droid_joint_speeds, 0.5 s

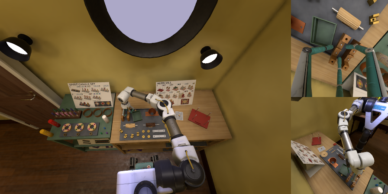R joints 79 -1 -100 52 -93 75 147, 574 131 98, 0 0 -100, 4 100 0, 50, tips 0 -31 199, 27 16 200, -27 16 200. Torso joints 525. Base. Camera 47 -9 1187, 54 -4 -84, -8 -100 0

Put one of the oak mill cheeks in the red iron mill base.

[-0.08, -0.04, -0.02, -0.11, -0.03, -0.07, -0.05, 0.71, 0.000, 0.000, 0.000, 0.000, 0.000, 0.000, 0.000, 0.000, 0.000, 0.000, 0.000, 0.000, 0.000]
